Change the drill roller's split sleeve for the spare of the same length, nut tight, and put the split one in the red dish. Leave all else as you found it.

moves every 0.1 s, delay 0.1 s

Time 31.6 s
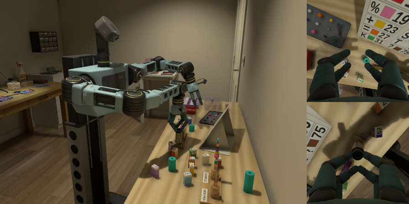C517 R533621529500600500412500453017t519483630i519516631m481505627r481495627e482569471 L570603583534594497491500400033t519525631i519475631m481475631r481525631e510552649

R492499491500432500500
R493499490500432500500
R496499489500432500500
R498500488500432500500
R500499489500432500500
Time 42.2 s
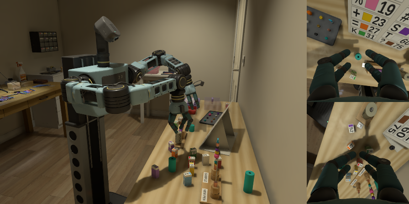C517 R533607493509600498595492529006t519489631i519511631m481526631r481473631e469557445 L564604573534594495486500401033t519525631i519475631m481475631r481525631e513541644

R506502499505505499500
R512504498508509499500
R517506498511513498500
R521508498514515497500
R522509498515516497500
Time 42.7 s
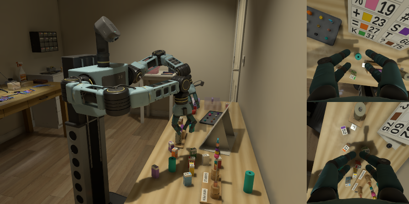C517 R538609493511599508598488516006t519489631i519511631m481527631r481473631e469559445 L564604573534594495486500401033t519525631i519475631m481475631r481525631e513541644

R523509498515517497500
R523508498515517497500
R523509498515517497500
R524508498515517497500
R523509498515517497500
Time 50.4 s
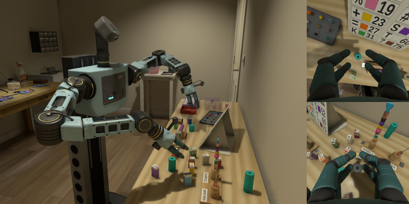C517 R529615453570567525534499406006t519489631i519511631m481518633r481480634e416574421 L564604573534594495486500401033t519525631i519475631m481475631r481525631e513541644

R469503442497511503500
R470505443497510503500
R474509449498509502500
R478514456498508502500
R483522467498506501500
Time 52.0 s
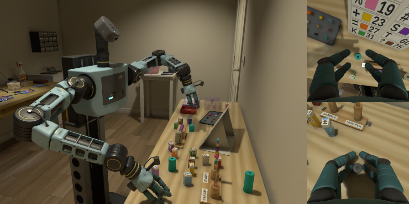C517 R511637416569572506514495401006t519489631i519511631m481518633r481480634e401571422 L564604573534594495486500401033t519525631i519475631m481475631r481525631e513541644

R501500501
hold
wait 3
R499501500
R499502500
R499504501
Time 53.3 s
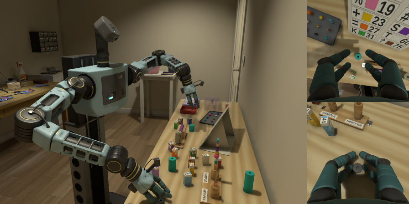C517 R511638416570571507514495401006t519489631i519511631m481518633r481481633e402572422 L564604573534594495486500401033t519525631i519475631m481475631r481525631e513541644

hold
hold
Rr500503499
hold
Rm500498499r500502499
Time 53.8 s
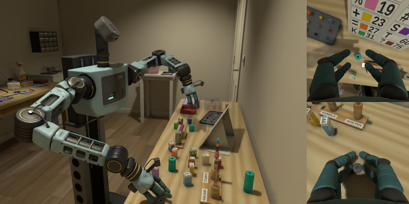C517 R511638416570572507514495401006t519489631i519511631m481517633r481480634e402572422 L564604573534594495486500401033t519525631i519475631m481475631r481525631e513541644

Rm500499500r500501500
Rt500499500i500501500m500501500r500499500
Rt500496500i500504500m500504500r500496500
Rt500494500i500507500m500505500r500495500
Rt500487500i500514500m500510499r500490498
Rm500506499r500495498
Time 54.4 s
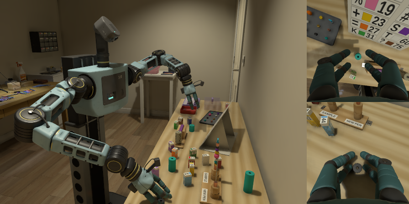C517 R511638416570572506514495401015t519484631i519515631m481522633r481476634e402572422 L564604573534594495486500401033t519525631i519475631m481475631r481525631e513541644

Rr500498498
Rm500500499r500502499
Rr500502499
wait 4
R500498501
R499492501500500501500
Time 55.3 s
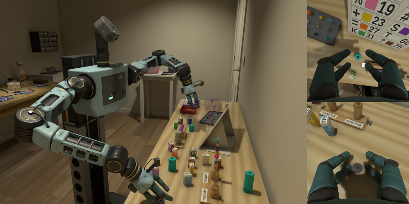C517 R511638416570572506514495401035t519475631i519526631m481526631r481474631e402572422 L564604573534594495486500401033t519525631i519475631m481475631r481525631e513541644

R499486500499499504500
R497485499497496510500
R495487498496493517500
R494492498494490523500
R493495497493488527500
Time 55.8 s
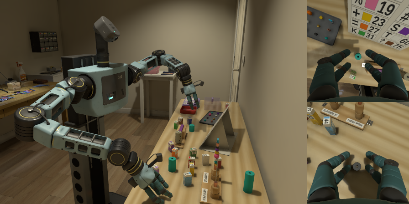C517 R510634416558581507521494402035t519475631i519526631m481526631r481474631e405571421 L564604573534594495486500401033t519525631i519475631m481475631r481525631e513541644

R493497497492488530500
R493499497492488530500
R493500498492488529500
R493501498493489526500
R494502499494491521500
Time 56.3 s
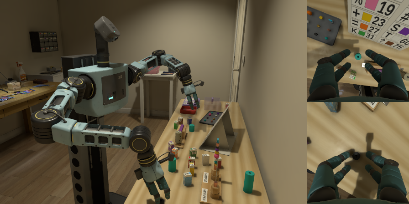C517 R506634414518598505540497409035t519475631i519526631m481526631r481474631e422573421 L564604573534594495486500401033t519525631i519475631m481475631r481525631e513541644

R496502499496494516500
R497501500497497509500
hold
hold
hold
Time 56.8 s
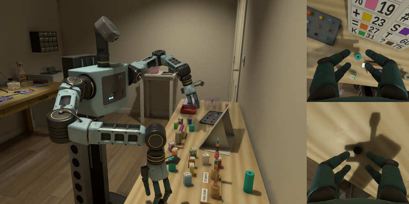C517 R505634413500600500547500412035t519475631i519526631m481526631r481474631e428573422 L564604573534594495486500401033t519525631i519475631m481475631r481525631e513541644

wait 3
R499500501
hold
hold
R499501500
R499507500
R500513501
R500515501
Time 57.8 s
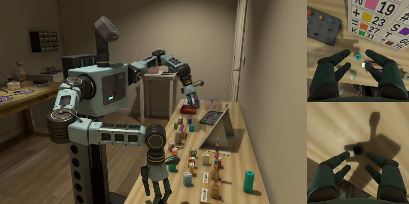C517 R504636413500600500547500412035t519475631i519526631m481526631r481474631e429574422 L564604573534594495486500401033t519525631i519475631m481475631r481525631e513541644

R500513501
R499511500
R499509500500500500500
hold
hold
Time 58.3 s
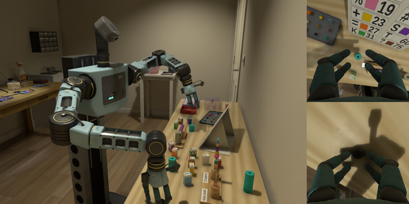C517 R505641414500600500547500412035t519475631i519526631m481526631r481474631e429575423 L564604573534594495486500401033t519525631i519475631m481475631r481525631e513541644

hold
hold
Rt500511500i500487500m500487500r500512500
hold
Rt500512500i500487499m500487499r500512500
Rt500501499i500496498m500496498r500503499
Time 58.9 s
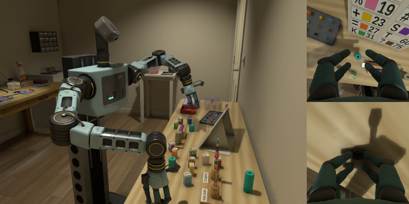C517 R505642414500600500547500412020t519482632i519518632m481516632r481483631e429575423 L564604573534594495486500401033t519525631i519475631m481475631r481525631e513541644

Rt500505497i500489495m500494496r500506497
Rt500509495i500483492m500489494r500510494
R499496500r500510495
R499490501t500512496i500483493m500491496r500509496
R499484501m500495498r500506498
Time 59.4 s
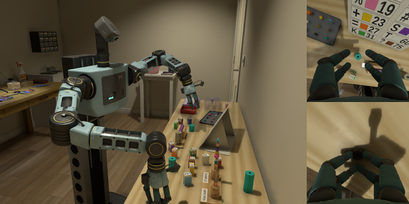C517 R505640414500600500547500412018t519482630i519517631m481506627r481493627e429575423 L564604573534594495486500401033t519525631i519475631m481475631r481525631e513541644

R499479500r500505498
R498479500
R499481500
R499485501
hold
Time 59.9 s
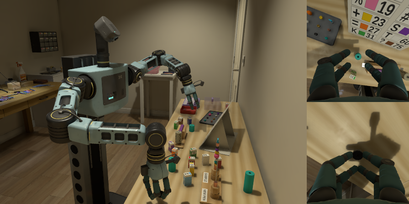C517 R505633414500600500547500412018t519483630i519517631m481506627r481493627e428573422 L564604573534594495486500401033t519525631i519475631m481475631r481525631e513541644

hold
hold
hold
R499490500
R500481500
R501472500499498499500
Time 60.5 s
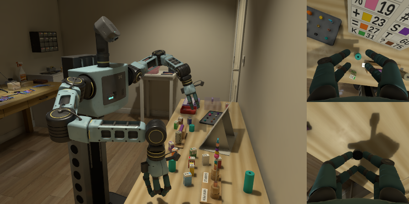C517 R505629414500600500547500412018t519483630i519517631m481506627r481493627e428571422 L564604573534594495486500401033t519525631i519475631m481475631r481525631e513541644

R503468499498496498500 L498500499
R507467498495493496500 L494500492500501500500
R511469497493490494500 L488501483500503500500
R514473497491487493500 L480503469500504500500
R515476496491485492500 L474504459500506501500
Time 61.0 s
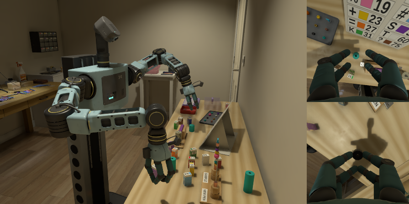C517 R509615413507600493557490418018t519483630i519517631m481506627r481493627e428567421 L561605567534594495484500401033t519525631i519475631m481475631r481525631e515535640

R516477496490485492500 L470505452500507501500
R516478496490485492500 L467506449499507501500
R515478496491485492500 L466506447499507501500
R514480496492486492500 L465506447499507501500e520487450
R511484497493489493500 L466506447499508501500e521498451
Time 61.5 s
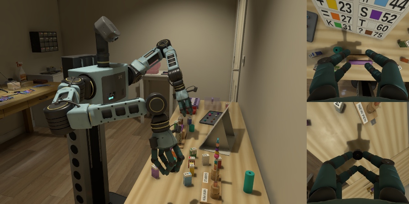C517 R516606410522596482572472436018t519483630i519517631m481506627r481493627e429565421 L548607545533594493474501403033t519525631i519475631m481475631r481525631e523523618

R508488498495492495500 L467507448499508501500e522508454
L470509453499507501500e518509455
R501496501 L474512460499506501500e514508459
L483517474e512512470
L491519488e510514484
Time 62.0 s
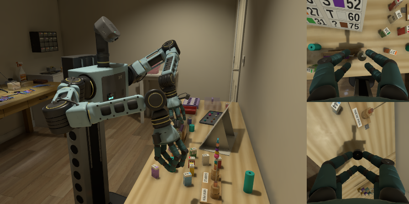C517 R519603409527594480574466442018t519483630i519517631m481506627r481493627e428564421 L535612526531595490465501406033t519525631i519475631m481475631r481525631e530525599

L497514497e507511494
hold
hold
L500500501499500500500
hold
R500499501499500500500
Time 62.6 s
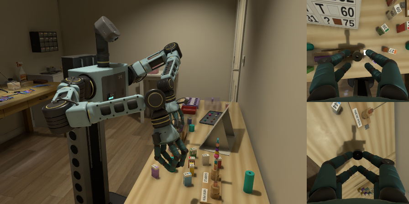C517 R518603409527594480574466442018t519483630i519517631m481506627r481493627e428564421 L535616525531595489465500406033t519525631i519475631m481475631r481525631e532528597

hold
hold
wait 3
L500500502
R499499502
L500500502
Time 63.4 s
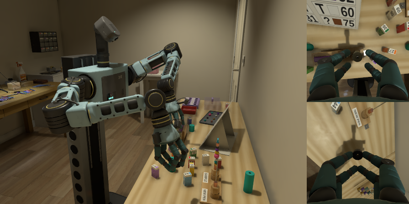C517 R519603409527594479574466443018t519483630i519517631m481506627r481493627e428564421 L535616525530595489465500406033t519525631i519475631m481475631r481525631e532528598

hold
hold
L499508501t500497500i500503500m500503500r500497500
L499516502t500494498i500509497m500509497r500492498e506512496
L499522502t500497500i500503500m500503500r500497500e508517495
L500522502t500494498i500510497m500510497r500491498e508519496
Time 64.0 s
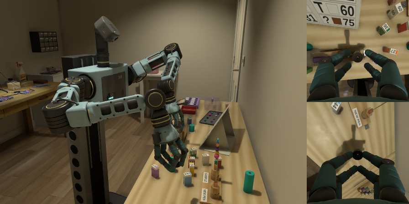C517 R518603410527594479574466443018t519483630i519517631m481506627r481493627e428564421 L535619525530595489465500406025t519521630i519480630m481480630r481521630e533531597

L500520502t500501501i500498501m500498501r500501501e507517496
L499517501e506515497
L499511501e504510498
hold
hold
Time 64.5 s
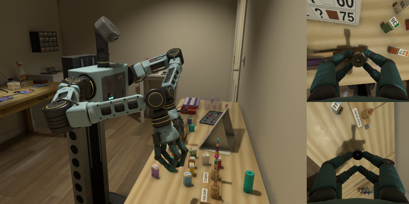C517 R519603410527594479574466443018t519483630i519517631m481506627r481493627e428564421 L535627525530595489465500406025t519521631i519480631m481480631r481520631e535537596

hold
Lt500495500i500505500m500505500r500495500
hold
Lt500494500i500505500m500505500
Lt500494500i500505500m500505500r500495500
Lt500494500i500505500m500505500r500495500
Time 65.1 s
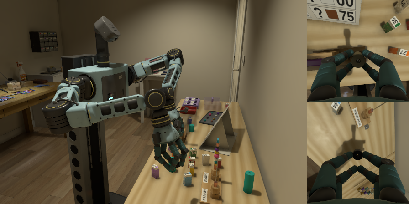C517 R519603410527594479574466443018t519483630i519517631m481506627r481493627e428564421 L535627525530595489465500406017t519516631i519483631m481483631r481517631e535537596

Lt500494500i500505500m500505500r500495500
Lt500498499i500503499m500503499r500497499
Lt500496498i500507497m500508497r500494497
L499498501t500496497i500508496m500508496r500493496
L500491501501500503500i500506497r500494497
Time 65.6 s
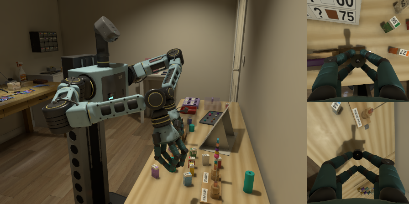C517 R519603410527594479574466443018t519483630i519517631m481506627r481493627e428564421 L535627525530595489465500406008t519511631i519487631m481487631r481513631e535537596

L500481500502500506500
L500470500503500506500m500506498r500496499
L500462500502500505500
L500455503501499503500e493486515
L502453508500498501500e492488520
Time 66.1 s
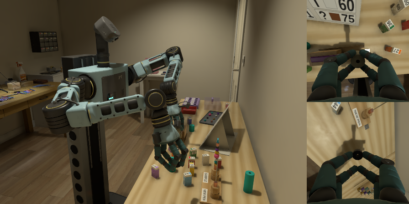C517 R519603410527594479574466443018t519483630i519517631m481506627r481493627e428564421 L535618525524597491465500406006t519511630i519489630m481488630r481512630e534533599

L507463525500495499500e491493532
L513478542500492498500e489501545
L517490556500489498500e486509554
L519497562500487498500e483517558
L519499564500487497500e479524558
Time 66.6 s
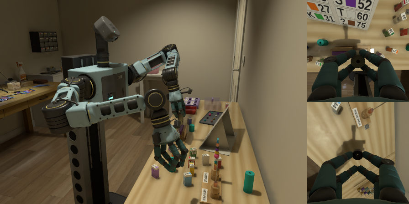C517 R519603410527594479574466443018t519483630i519517631m481506627r481493627e428564421 L540604540526596493475500403006t519511630i519489630m481488630r481512630e527533621

L519500563501487497500e476531557
R499499500 L519500563501487497500
L519501563501486497500
L518501563501486497500
L518501563501486498500
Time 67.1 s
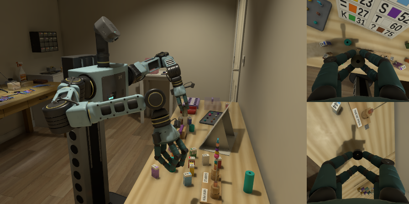C517 R519603410527594479574466443018t519483630i519517631m481506627r481493627e428564421 L549604567530595498494499400006t519511630i519489630m481488630r481512630e514551645

L517500563501486499500
L516501564501487499500t499497499r500495498e461553521
L515501564501487499500
L515501566501486500500
L515500566501486500500
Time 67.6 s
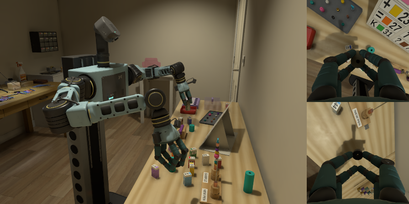C517 R519603410527594479574466443018t519483630i519517631m481506627r481493627e428564421 L557604595531595503514499401006t519511630i519489630m481488630r481512630e497574655

L514500566501486501500
L514500565501486501500
L513500565501486502500
L513500565501486502500
L512500565501486502500e492500502
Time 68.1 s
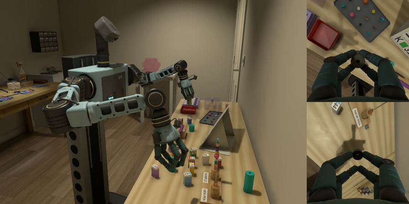C517 R519603410527594479574466443018t519483630i519517631m481506627r481493627e428564421 L563604623528596508533498406006t519511630i519489630m481488630r481512630e488583655

L512500566501486502500
L512501565501487502500i501504499m501506497r501495498
L511506561501488502500
L510514554501489502500
L507527538501492501500
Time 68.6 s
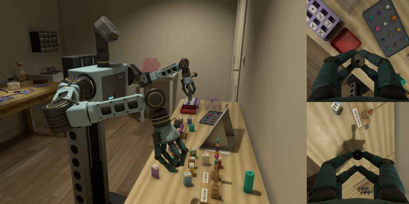C517 R519603410527594479574466443018t519483630i519517631m481506627r481493627e428564421 L568605649522597511549499413006t519511630i519488630m481488630r481512630e487582656

L504536523501495500500
L501537510
L499531504
L498519501
hold
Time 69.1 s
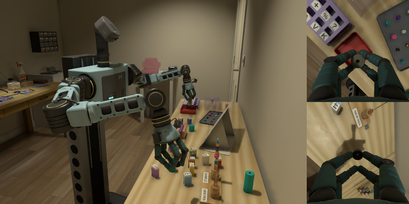C517 R519603410527594479574466443018t519483630i519517631m481506627r481493627e428564421 L571619659520597513555500417006t519511630i519489630m481488630r481512630e485584655

hold
L499499500
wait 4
L499499499
hold
hold
hold
L498507500
L497515501
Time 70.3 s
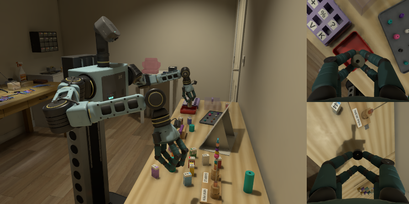C517 R519603410527594479574466443018t519483630i519517631m481506627r481493627e428564421 L571621659521597514556500417006t519511630i519489630m481488630r481512630e484584655

L497521502
L498521502
L498517502
L498512501
L498506500
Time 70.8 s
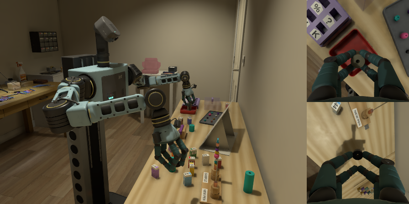C517 R519603410527594479574466443018t519483630i519517631m481506627r481493627e428564421 L570629660520597514556500417006t519511630i519489630m481488630r481512630e483586655

hold
hold
hold
Lt500498500i501503499m501504499r501496499
Lt500499500i500501500m500502500r500499500
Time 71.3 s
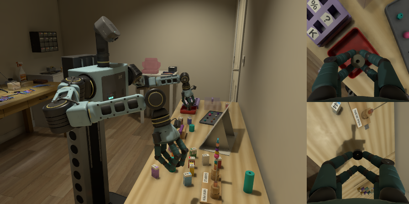C517 R519603410527594479574466443018t519483630i519517631m481506627r481493627e428564421 L570631660521597514556500417006t519511630i519489630m481488630r481512630e482586655

Lt500501500i500499500m500499500r500501500
Lt500503500i500497500m500497500r500503500
Lt500505500i500495500m500495500r500505500
Lt500513500i500487500m500488500r500512500
Li500489500m500490500
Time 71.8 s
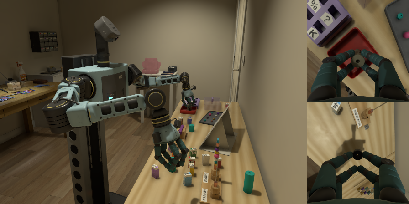C517 R519603410527594479574466443018t519483630i519517631m481506627r481493627e428564421 L570631660521597514556500417019t519517631i519483631m481482631r481517631e482586655

Lt500507500r500507500
Li500497500m500497500
hold
hold
Le503512494
Le505524487
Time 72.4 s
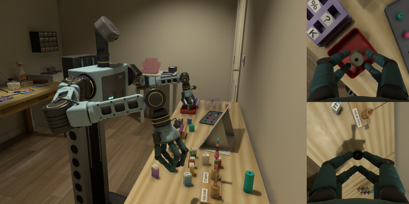C517 R519603410527594479574466443018t519483630i519517631m481506627r481493627e428564421 L570631660520597514555500417033t519524631i519475631m481475631r481524631e483587654

Le508533481
Le510535477
L499500500e513534473
L499499500e515532470
Le517530468
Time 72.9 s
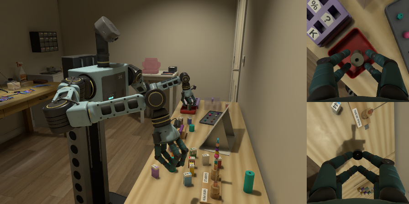C517 R519603410527594479574466443018t519483630i519517631m481506627r481493627e428564421 L570631660521597513555500417033t519524631i519475631m481475631r481524631e485599647

Le518527467
L499495500e517519473
L499485499e513504490
L498472499e507489509
L498458497e503475524
